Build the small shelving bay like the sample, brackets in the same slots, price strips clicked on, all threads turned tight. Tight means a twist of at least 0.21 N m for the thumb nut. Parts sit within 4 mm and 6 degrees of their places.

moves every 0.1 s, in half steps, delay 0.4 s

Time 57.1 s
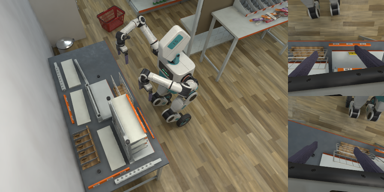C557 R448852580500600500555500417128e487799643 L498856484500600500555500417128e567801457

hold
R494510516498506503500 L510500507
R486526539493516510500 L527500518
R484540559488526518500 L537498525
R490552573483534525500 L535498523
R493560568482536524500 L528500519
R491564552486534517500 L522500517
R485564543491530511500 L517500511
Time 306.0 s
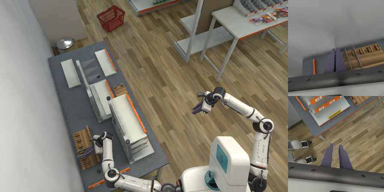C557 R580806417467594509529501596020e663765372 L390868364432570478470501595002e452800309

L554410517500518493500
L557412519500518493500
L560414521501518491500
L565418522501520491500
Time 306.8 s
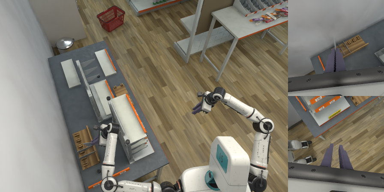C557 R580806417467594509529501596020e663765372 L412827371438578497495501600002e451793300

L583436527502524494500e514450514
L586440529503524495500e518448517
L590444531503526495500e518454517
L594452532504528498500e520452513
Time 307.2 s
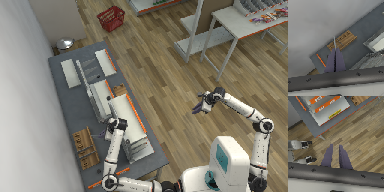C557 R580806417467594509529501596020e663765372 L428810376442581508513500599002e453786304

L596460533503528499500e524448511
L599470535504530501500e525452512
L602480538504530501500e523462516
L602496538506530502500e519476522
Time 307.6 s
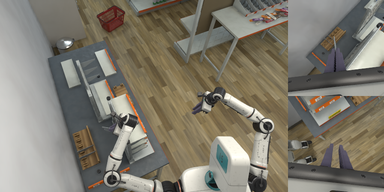C557 R580806417467594509529501596020e663765372 L447796382448583520532497595002e456776308

L602510538505530503500e517482526
L600526538507530504500e517488526
L596540536507528504500e515494527
L587554532506526506500e512500529
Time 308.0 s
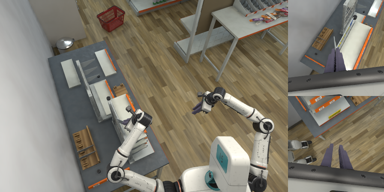C557 R580806417467594509529501596020e663765372 L469789390453582533552495585002e462765311

L578564531506526506500e510504531
L572574529507524507500e509508533
L564582526507520507500
L558588522506518506500
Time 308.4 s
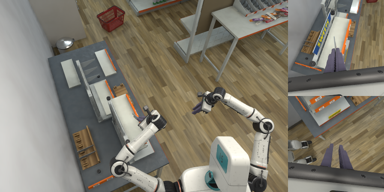C557 R580806417467594509529501596020e663765372 L491795398459578547569494572002e466762317

L552590520506518506500
L545594518506518506500
L541596518506516506500
L538598516506514506500
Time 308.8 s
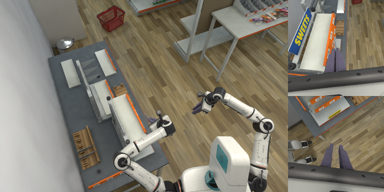C557 R580806417467594509529501596020e663765372 L507811404463573557581495558002e469763325

L533596512507512504500
L527586511505512503500
L522570510504510505500e520528535
L517550507502508504500
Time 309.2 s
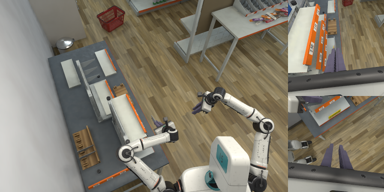C557 R580806417467594509529501596020e663765372 L517831408467569565588497547002e472770336

L516534506503506502500
L508518503502504501500
hold
hold
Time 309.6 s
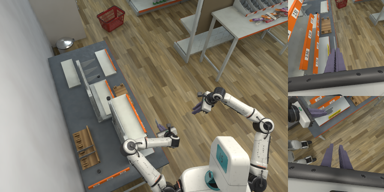C557 R580806417467594509529501596020e663765372 L524851411470565570592499540002e477778346

hold
hold
hold
B501500497
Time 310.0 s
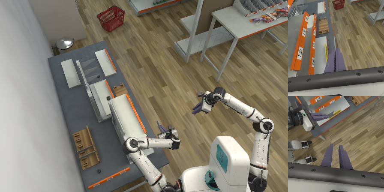C557 R580806417467594509529501596020e663765372 L526855412472564572593500537002e478781348

B502500490
B504500479
L502500501 B507500467
L503500502 B510500456
R503500502 L503500502 B512499448
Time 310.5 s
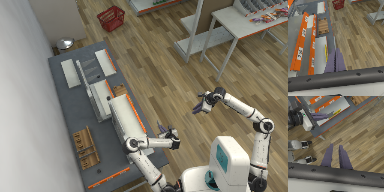C557 R580806417467594510530501595020e663765372 L526855412472564572593500536002e478780348

B513499440
R503500499 B515499433
B516499428
L502500501 B516499425
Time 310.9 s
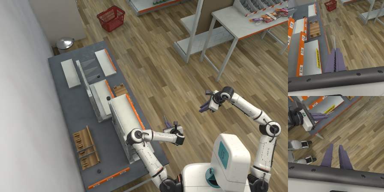C557 R595806421468594513540501591020e671765368 L541855422481564574597500525002e485780361

B516499424
B517499424
R501500498 B517499425
B516499428
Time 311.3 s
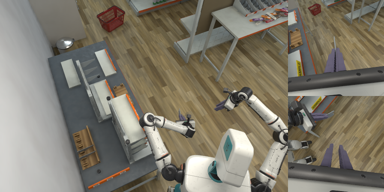C557 R623806423472594520559501581020e686765356 L570855436496564577600500505002e502780387

B514499434
B513499440
L498498499 B511499448
R497500501 B509500458
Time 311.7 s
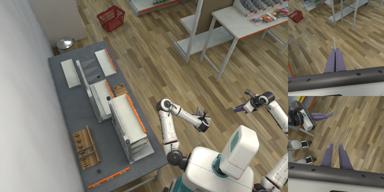C557 R654806419477594526576501565020e699765339 L606855444514564575598500482002e528780412

B507500468
L496498499 B505500478
R499498502 B502500490
R499500502 L497500501 B502500499
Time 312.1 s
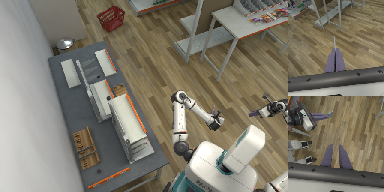C557 R676806411481594529586501551020e707765323 L633855444527564572594500465002e553780427

B504500504
B508500506
B512500508
B516500510
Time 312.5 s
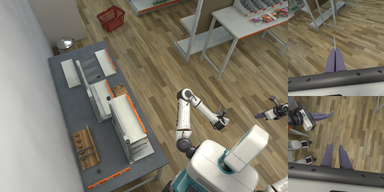C557 R683806408483594530589501546020e709765317 L641855443531564570591500459002e562780432

B519500513
B523500516
B527501518
B530501520
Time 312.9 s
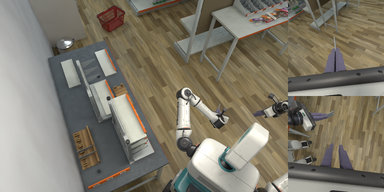C557 R683806413483594530588501548020e711765322 L641855447530564571592500461002e562780434

R499500502 L499500502 B533501523
B537501526
R499500502 B540501528
B543501530
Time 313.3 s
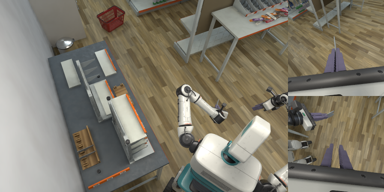C557 R684806425481594529585501552020e716765335 L640855457526564572594500466002e562781440

B546501532
B550501533
B552501535
B555502538
